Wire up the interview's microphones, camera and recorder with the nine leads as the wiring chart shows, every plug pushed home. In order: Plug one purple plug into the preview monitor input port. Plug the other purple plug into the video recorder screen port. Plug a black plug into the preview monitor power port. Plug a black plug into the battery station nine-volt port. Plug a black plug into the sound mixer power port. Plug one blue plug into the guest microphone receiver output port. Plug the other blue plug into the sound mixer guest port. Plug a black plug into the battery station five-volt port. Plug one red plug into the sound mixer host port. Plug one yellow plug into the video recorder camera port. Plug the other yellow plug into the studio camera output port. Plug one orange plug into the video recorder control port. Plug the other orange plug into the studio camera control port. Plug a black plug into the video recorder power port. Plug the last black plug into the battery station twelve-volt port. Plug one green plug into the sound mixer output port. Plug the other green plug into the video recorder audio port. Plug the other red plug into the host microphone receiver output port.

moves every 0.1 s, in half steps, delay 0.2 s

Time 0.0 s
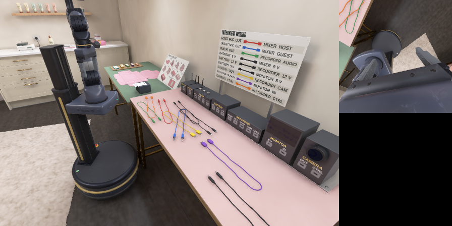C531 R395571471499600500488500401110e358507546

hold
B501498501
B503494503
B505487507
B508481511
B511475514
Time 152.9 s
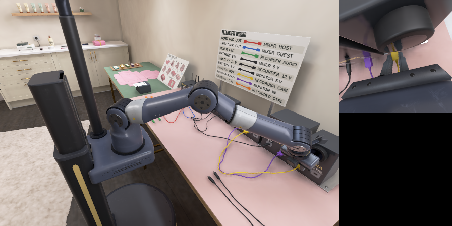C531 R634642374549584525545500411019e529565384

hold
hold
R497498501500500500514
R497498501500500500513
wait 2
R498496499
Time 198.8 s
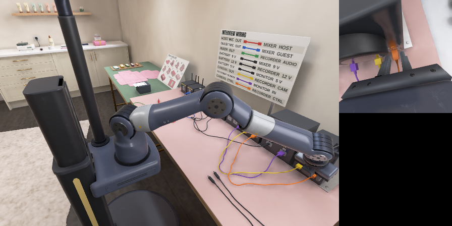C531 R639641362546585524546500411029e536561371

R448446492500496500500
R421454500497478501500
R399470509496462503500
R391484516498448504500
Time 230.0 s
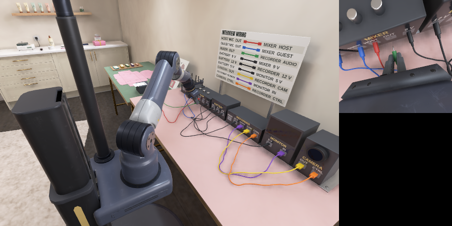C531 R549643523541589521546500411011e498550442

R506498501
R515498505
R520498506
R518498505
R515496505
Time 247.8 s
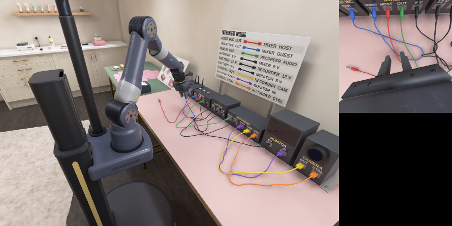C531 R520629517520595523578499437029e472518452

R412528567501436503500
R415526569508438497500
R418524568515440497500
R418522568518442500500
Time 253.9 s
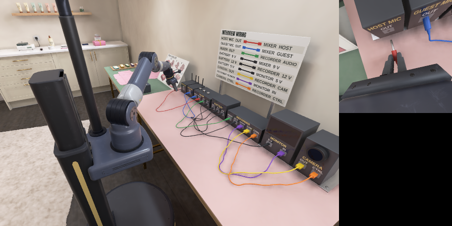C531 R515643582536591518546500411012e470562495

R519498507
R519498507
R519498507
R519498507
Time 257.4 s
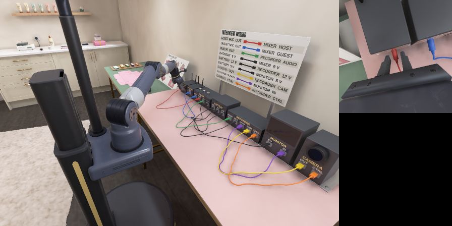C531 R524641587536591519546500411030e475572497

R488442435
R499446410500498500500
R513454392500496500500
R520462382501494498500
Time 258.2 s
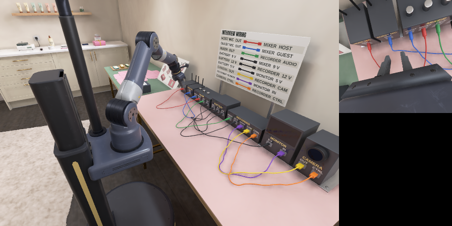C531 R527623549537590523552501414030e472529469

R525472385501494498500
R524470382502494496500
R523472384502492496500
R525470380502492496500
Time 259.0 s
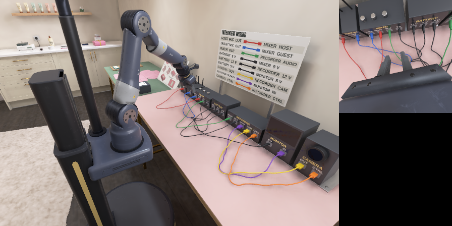C531 R537611499538588530561501421030e466510434

R523474388501492498500
R521476398
R517480419501498498500
R514486442
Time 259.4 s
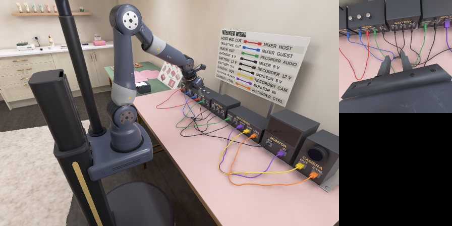C531 R541606475537587533565501424030e459507422

R508492466498498499500
R503496486
hold
hold
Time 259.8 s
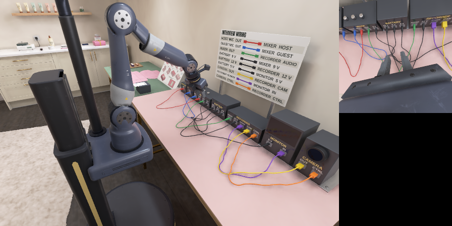C531 R543604467538586534566500425030e457507419

hold
hold
R502500501
R502502501
hold
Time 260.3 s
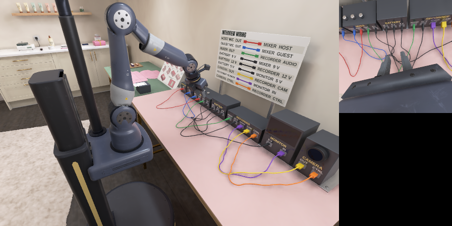C531 R543604467538586533566500425030e457507419

hold
hold
hold
hold
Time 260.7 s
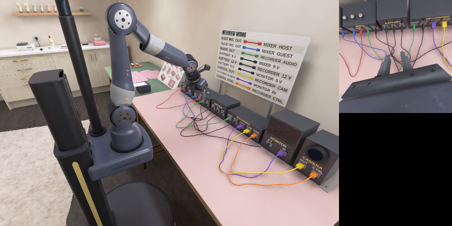C531 R543604467538586533566500425030e457507419

hold
hold
hold
hold
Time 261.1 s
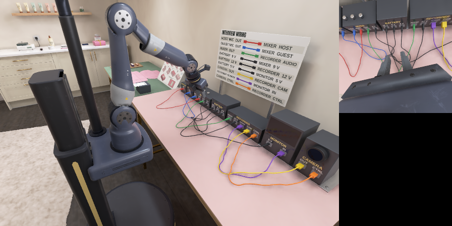C531 R543604467538586533566500425030e457507419

hold
hold
hold
hold
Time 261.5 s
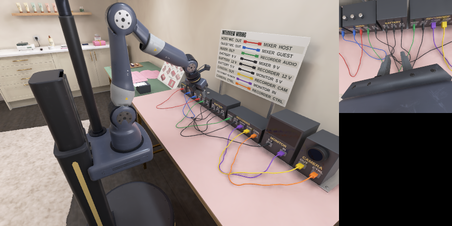C531 R543604467538586533566500425030e457507419

done
